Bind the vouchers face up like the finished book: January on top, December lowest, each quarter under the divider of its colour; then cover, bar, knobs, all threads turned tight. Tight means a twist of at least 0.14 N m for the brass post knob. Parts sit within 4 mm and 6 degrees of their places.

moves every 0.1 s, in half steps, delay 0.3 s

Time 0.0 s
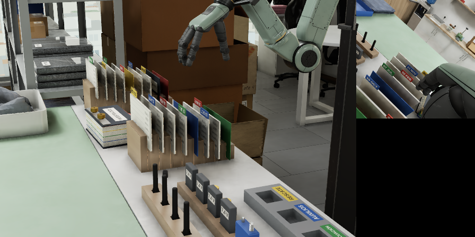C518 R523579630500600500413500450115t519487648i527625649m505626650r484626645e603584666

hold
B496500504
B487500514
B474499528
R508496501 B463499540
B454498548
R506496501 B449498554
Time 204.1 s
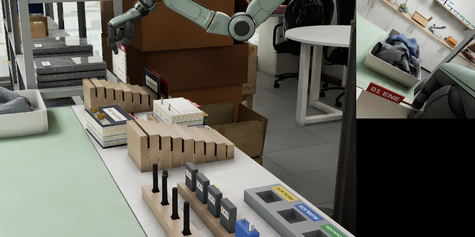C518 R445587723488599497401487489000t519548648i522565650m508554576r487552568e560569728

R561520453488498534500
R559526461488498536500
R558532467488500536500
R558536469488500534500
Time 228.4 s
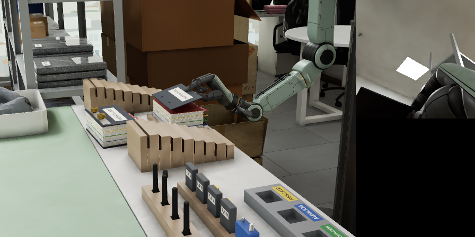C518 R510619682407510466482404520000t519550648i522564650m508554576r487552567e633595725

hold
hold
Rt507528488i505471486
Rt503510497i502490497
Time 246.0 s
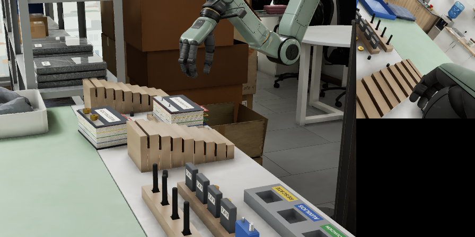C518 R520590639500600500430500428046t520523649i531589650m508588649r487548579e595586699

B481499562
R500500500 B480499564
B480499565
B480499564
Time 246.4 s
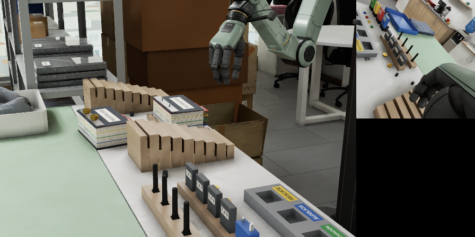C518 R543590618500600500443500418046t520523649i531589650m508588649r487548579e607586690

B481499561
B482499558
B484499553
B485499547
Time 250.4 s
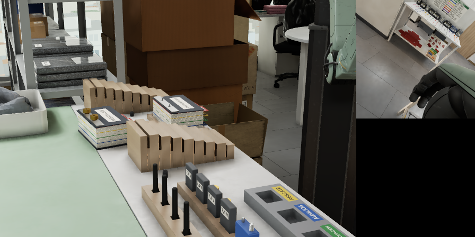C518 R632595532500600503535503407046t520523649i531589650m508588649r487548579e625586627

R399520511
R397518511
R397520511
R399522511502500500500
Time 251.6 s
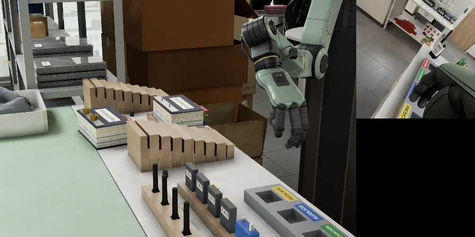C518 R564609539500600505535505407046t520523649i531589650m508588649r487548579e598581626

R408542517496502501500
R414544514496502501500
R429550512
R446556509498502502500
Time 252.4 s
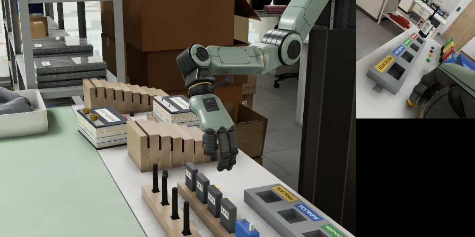C518 R526627544501600501534500406046t520523649i531589650m508588649r487548579e577569625

R500516500
hold
hold
R502512500t500502500i500498500m500499500
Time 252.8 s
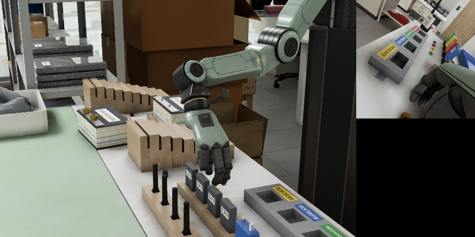C518 R524637545501600501533500406046t520523649i531589650m508588649r487548579e575568624

R502524500500500502500t500505500i500495500m500496500
R500526500
R500524500t500505500i500495500m500496501
R500518500t499505500i500495500m500496501
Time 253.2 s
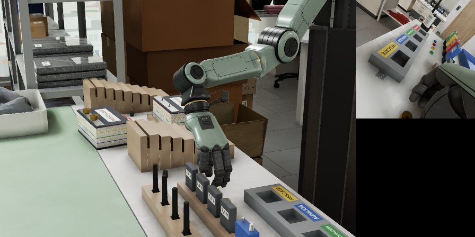C518 R524638545500600500533500406046t520524649i531588650m508588649r487548579e575568624

R500510500t499505500i500495500m500495500
R500504500t500505500i500495500m500494500
Rt500505500i500495500m500494500
Rt500505500i500495500m500495500
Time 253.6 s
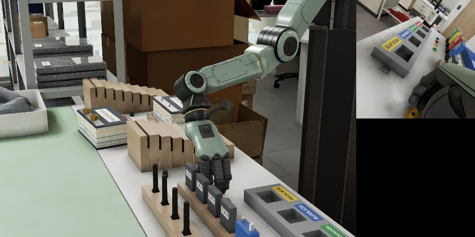C518 R524644545500600500533500406034t520529649i531582650m508583650r487548579e575567624

Rt500505500i500495500m500494500
Rt500505500i500495500m500494500
Rt500501500i500499500m500499500
Rt501511497i499496499m500496498r500500499
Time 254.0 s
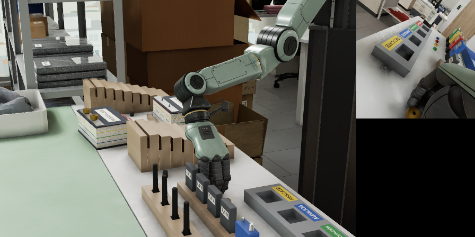C518 R524644545500600500533500406021t519535649i531576650m508576650r487548579e575567624

Rt502520493i498492496m499492495r500500497
Rt503527490i498488495m499488494r500500496
Rt502525491i498487495
Ri498486496m500488495r500500497
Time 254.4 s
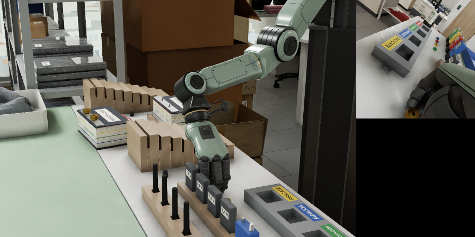C518 R524644545500600500533500406018t519537649i531573650m508574651r487548579e575567624

R500498500r500500497
R500494500r500500497
R500492500r500501497
Rr500501497
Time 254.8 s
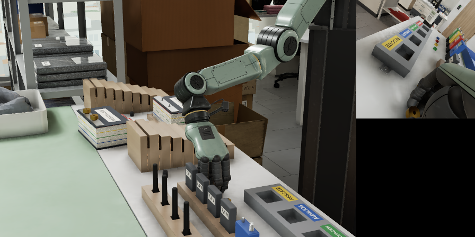C518 R524644545500600500533500406014t519540648i531573650m508573649r487548575e575567624

hold
Rt504524491r500501497
hold
R500498500
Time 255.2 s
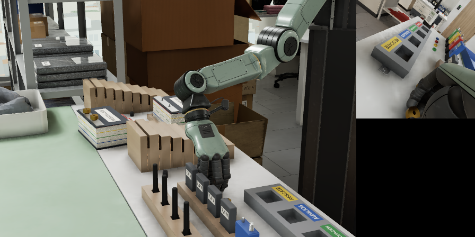C518 R524643545500600500533500406014t519540648i531573650m508573650r487549571e575567624

R500490500r500502499e500490500
R500476500e500474500
R500458500e500464502
R502448500e502462502
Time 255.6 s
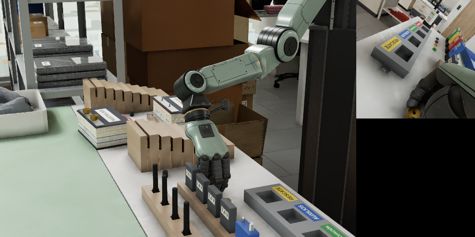C518 R524643545500600500533500406014t519540648i531573650m508573650r487550568e575567624

R502450500e502462502
R500458500e500460500
R500462500e498460500
R500464500e498460500
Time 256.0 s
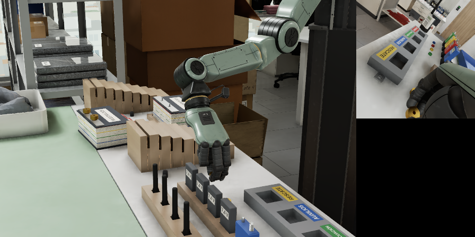C518 R524633545500600500533500406014t519540648i531573650m508573650r487552568e575561624

R500472500e496458499
Re496472499
hold
hold
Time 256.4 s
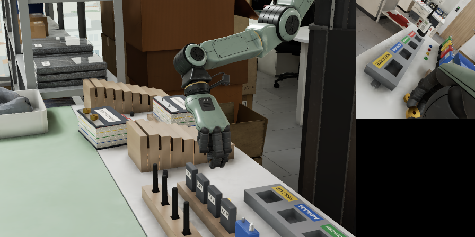C518 R524624545500600500533500406014t519540648i531573650m508573650r487552568e575549624

hold
hold
R499476504
R498454510
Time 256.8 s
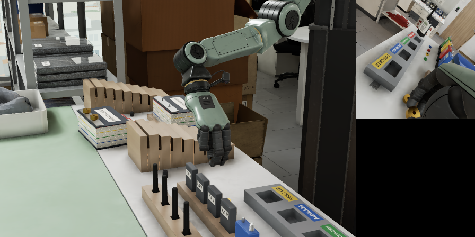C518 R524624545500600500533500406014t519540648i531573650m508573650r487552568e575548624

R491444531
R483442554498500498500t504523492i497486495
R477450575
R473460589501502496500
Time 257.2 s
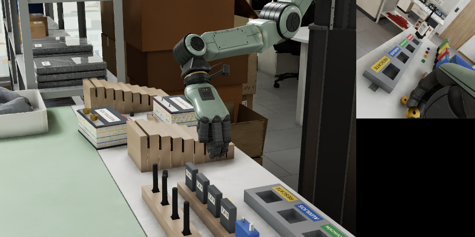C518 R524618546499600500533500406014t519540648i531573650m508573650r487552568e576550625

R472470595
R471474597
R473480599502502498500
R473482601
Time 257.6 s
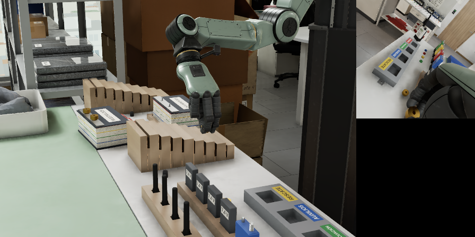C518 R518608563501600499532499405014t520540648i531573650m508573649r487552568e577555634

R473486601500502498500
R473488601500502498500
R473490601502504500500
R473490601502504500500
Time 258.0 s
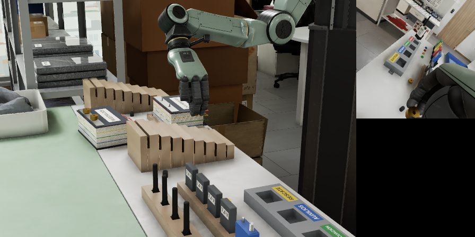C518 R512603585501600499531499405014t520540648i531573650m508573649r487552568e576558644

R475492601
R475492599500502500500
R477496600500504500500
R477496602502504500500
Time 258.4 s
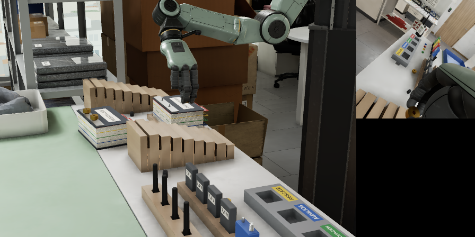C518 R506601607501600499529499404014t520540648i531573650m508573649r487552568e574559654

R477498602502504500500
R479500600502504500500
R479504600502504500500
R479508598
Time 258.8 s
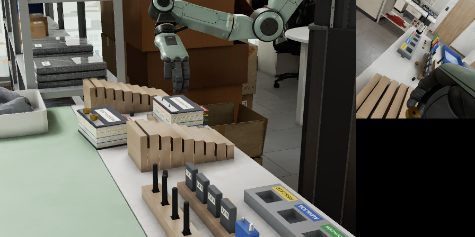C518 R500600629501600498526498404014t520540648i531573650m508573649r487552568e572558663

R483514588
R487518579
R491526563
R494530548t502523492i497485494m499489496
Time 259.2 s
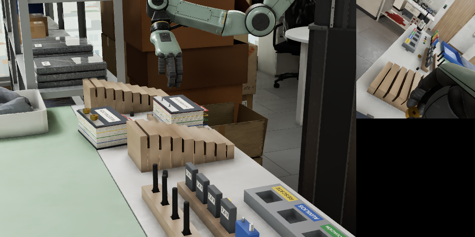C518 R496601651501600498524498403014t520540648i531573650m508573649r487552568e568555672

R497532530
R500530514
R499516504
R500504500
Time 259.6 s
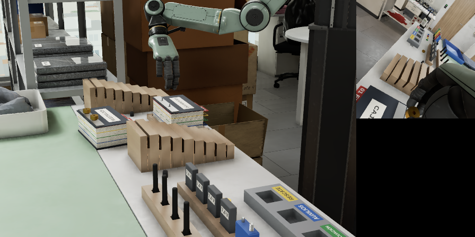C518 R493608664501600499524499403014t520539648i531573650m508573650r487552568e565552678

hold
R502498498502500500500
hold
R500500500
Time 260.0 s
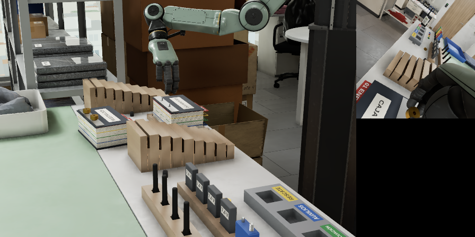C518 R493611665501600499524499403014t519539648i531572650m507573650r487552568e565552679

hold
R500502500
R498516500
R498530500
R498530500
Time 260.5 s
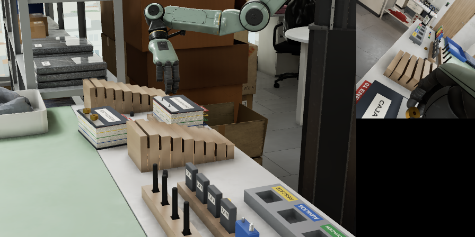C518 R493611665501600500524500403014t519539648i531572650m507573650r487552568e565552679

R500526500
R500518500500500502500
R500512500
R500510500
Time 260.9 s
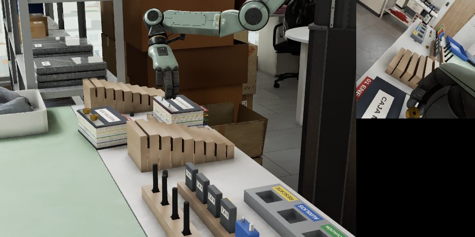C518 R493616665501600500524500403014t519539648i531572650m507573650r487552568e564552679

R500508500
R500508500
R502510498
R502510498
